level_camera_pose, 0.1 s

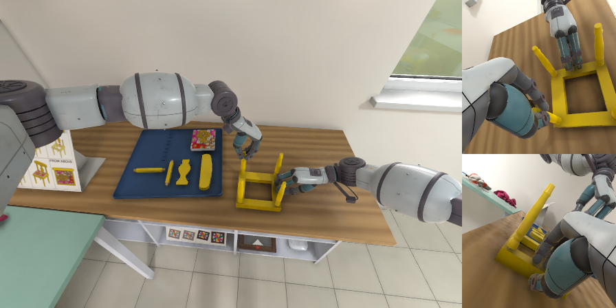R 208 649 428, -56 82 6, -82 -57 7, 18, tips 21 38 153, 30 77 154, 5 77 154. L 46 532 514, -18 98 -4, -94 -18 -28, 0, tips 29 -51 151, 34 -72 155, 8 -64 152. Base. Head 6 46. Camera 684, 0 72 69, 100 0 0
R552662357444582506418443507018t500500500i500500500m500500500 L512633378482598496406482472000t500500500i500500500m500500500 B500500500 E500500

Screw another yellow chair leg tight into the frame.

R552664357445583505417444508014m501492497 L512633379482598501402482506000t494491497i497511496m500502499
